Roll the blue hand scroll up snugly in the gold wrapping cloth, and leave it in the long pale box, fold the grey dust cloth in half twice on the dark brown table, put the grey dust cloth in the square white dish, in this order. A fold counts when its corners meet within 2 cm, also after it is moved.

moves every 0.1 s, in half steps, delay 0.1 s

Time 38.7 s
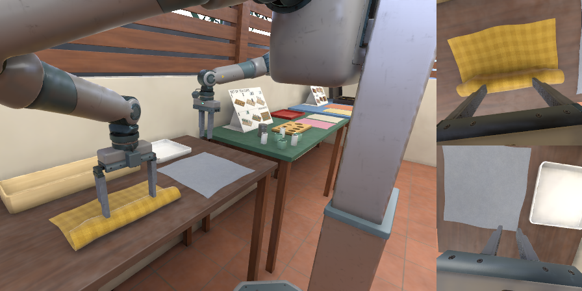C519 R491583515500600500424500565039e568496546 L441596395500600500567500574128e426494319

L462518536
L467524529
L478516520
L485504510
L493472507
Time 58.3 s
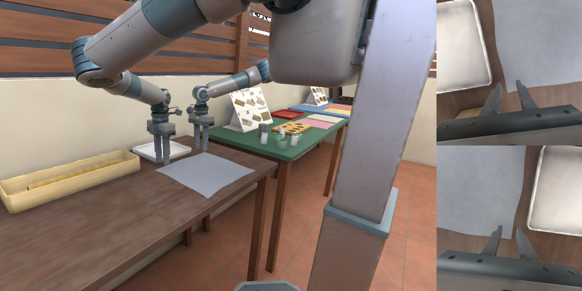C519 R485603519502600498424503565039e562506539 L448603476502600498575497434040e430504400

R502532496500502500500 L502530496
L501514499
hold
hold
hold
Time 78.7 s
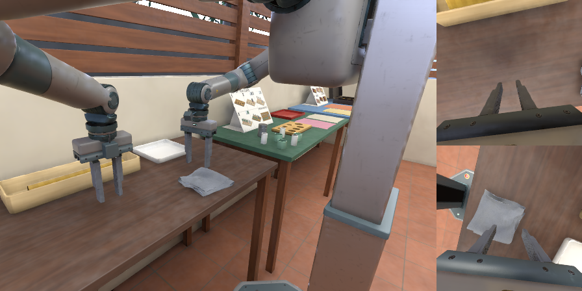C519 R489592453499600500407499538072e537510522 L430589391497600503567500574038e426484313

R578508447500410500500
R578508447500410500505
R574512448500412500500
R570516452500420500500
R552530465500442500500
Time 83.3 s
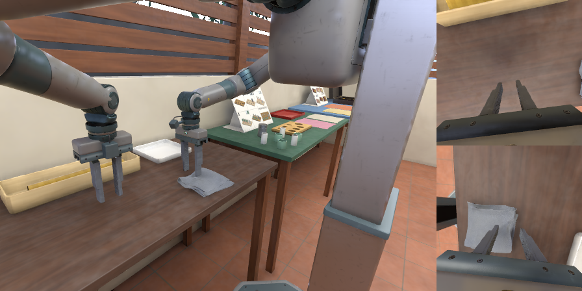C519 R481602454504600497427505568060e536517516 L430589391497600503567500574038e426484313

R501536499
R503524500
hold
hold
hold
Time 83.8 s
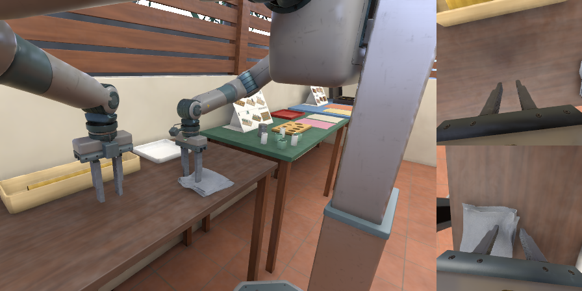C519 R481606454504600497427505569060e537519514 L430589391497600503567500574038e426484313

hold
R506504498
R506504495499500499491
R509504492
R512504489497500497491
R515504487
R515504490496500498490
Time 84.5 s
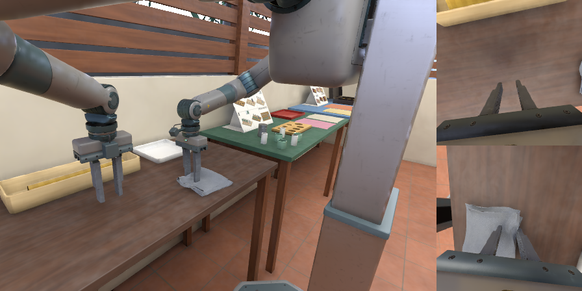C519 R481606453504600496428506569042e537520514 L430589391497600503567500574038e426484313

R516504488495498497500
R515504492496500496493
R516504491495500494500
R513504491495500494490
R515504490492500491500
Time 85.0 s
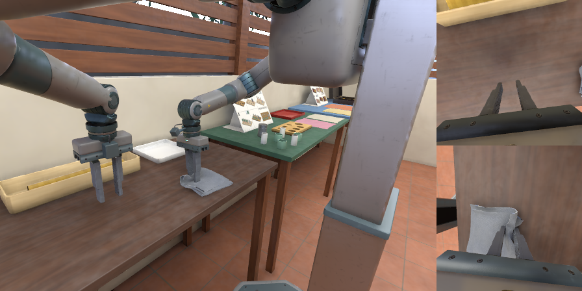C519 R483606451507600493428510568016e538520514 L430589391497600503567500574038e426484313

R513504491492500491492
R515504490492500491492
R515504492495500494494
R513504494496500496494
hold
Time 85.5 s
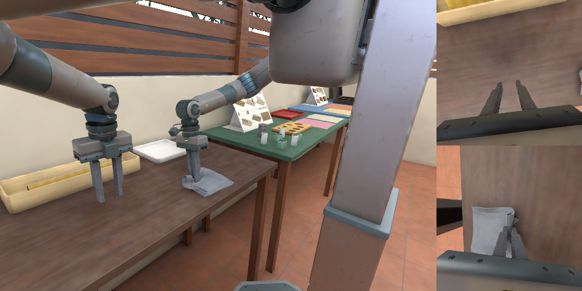C519 R485606449512599489428517568005e538521514 L430589391497600503567500574038e426484313

hold
hold
hold
R504504499500500500490
hold
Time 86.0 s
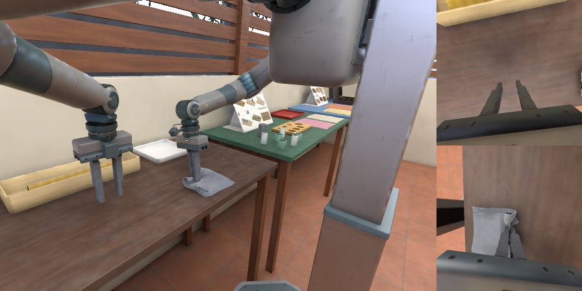C519 R485606449513598488428517568005e538521514 L430589391497600503567500574038e426484313

hold
R506490500
R504476502
R501466504
R498462504
R500472503
hold
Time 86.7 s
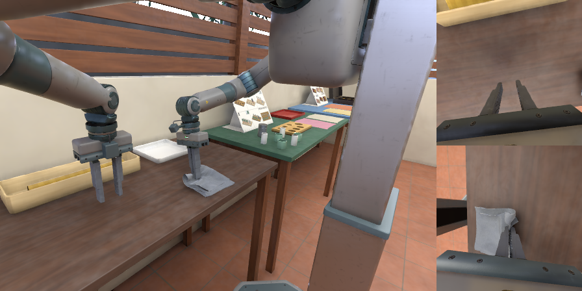C519 R485601449512598488428517568004e537518515 L430589391497600503567500574038e426484313

hold
hold
hold
R492494521504498504500
R480492544508498509500
R467488574512498513500
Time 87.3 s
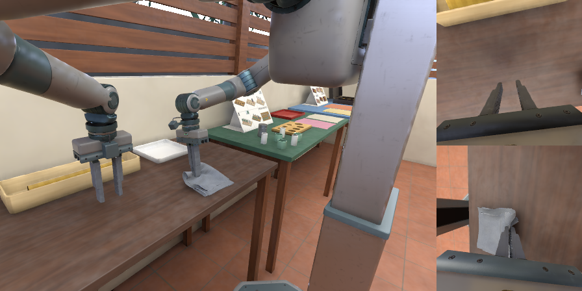C519 R484600451512599489428516567004e537517516 L430589391497600503567500574038e426484313

R457486594515498516500
R452484606517496519500
R449484612519496521500
R448482613520496522500
R448482613520496522500
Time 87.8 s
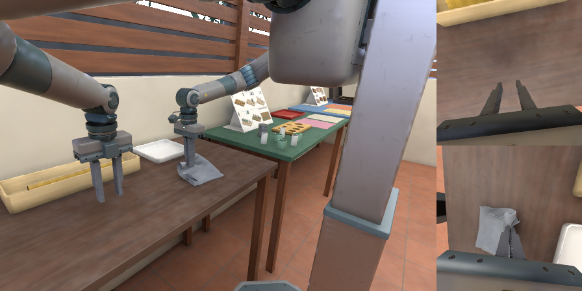C519 R475598470500600500426500567004e540510524 L430589391497600503567500574038e426484313

R446482611519496521500
R448484610517496519500
R441486603516496518500
R435488595513498515500
R428494585511498512500
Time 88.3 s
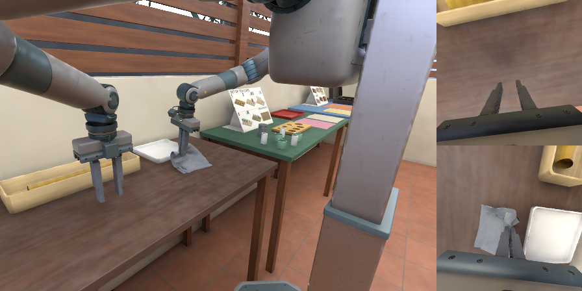C519 R464595492487598511425482564004e542505529 L430589391497600503567500574038e426484313

R422496577508500509500
R420498573505500509500
R419500569505500509500
R422502569
R424502565505500506500
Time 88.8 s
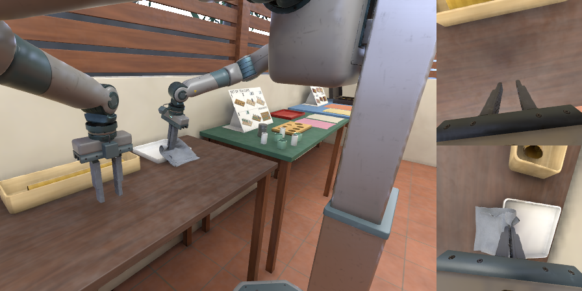C519 R448595508481597516426476563004e535503526 L430589391497600503567500574038e426484313

R433506560505500506500
R442512549505500506500
R454520541505500506500
R463522533505500506500
R467524529
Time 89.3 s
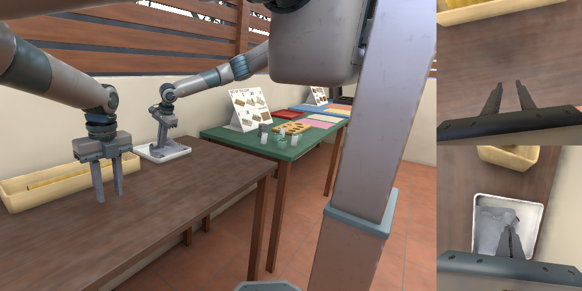C519 R434598519479596518427472562004e528503518 L430589391497600503567500574038e426484313

R473522527504500504500
R482514519
R492506509
hold
R503498500
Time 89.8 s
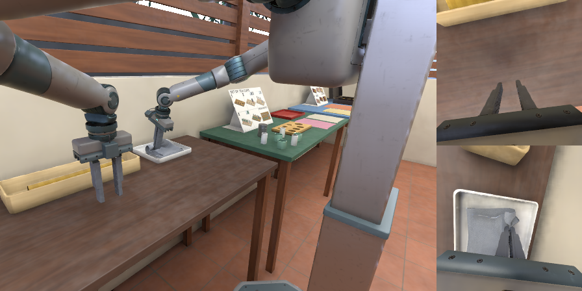C519 R430601523477595520427470561004e525505514 L430589391497600503567500574038e426484313

hold
hold
R503498500500500503528
hold
hold
R503498500500500500500
